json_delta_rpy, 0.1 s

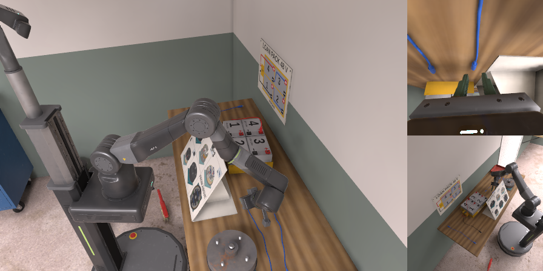R 590 -9 43, -31 63 -71, -90 -44 0, 30. Base. Camera 525 -834 1013, -9 79 -61, 100 7 -6

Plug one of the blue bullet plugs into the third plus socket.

{"arm": {"position": {"x": 0.8, "y": 0.8, "z": -4.3}}}
